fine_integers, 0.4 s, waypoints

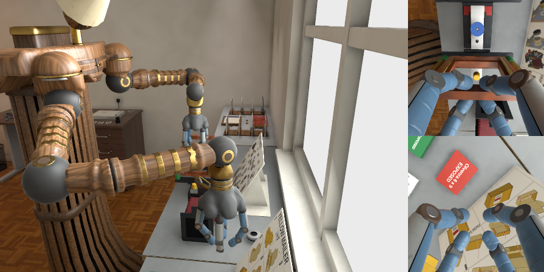R 657 -461 240, 0 0 -100, 100 -1 0, 36, tips 0 -28 179, 28 0 179, 0 28 179, -28 0 179. L 472 168 266, -2 -1 -100, 70 71 -2, 22, tips 0 21 177, 21 1 176, -1 -21 177, -21 -1 176. Base. Camera 724 -1199 835, -14 93 -34, 99 14 -2
65742,-46071,23992,22256,22116,12,3627,0,-2753,17939,2800,41,17903,-6,2834,17929,-2786,12,17884,47165,16770,26629,-11873,-28910,190,2192,0,2089,17695,2084,84,17642,-105,-2063,17675,-2108,-115,17634,0,0,0

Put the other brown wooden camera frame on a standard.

65730,-46042,23979,22259,22120,8,3625,0,-2761,17939,2858,41,17904,-6,2824,17932,-2796,19,17881,47230,16774,26586,-11877,-28919,178,2833,0,2355,17744,2476,55,17656,-92,-2472,17701,-2370,-45,17679,-3,9,0
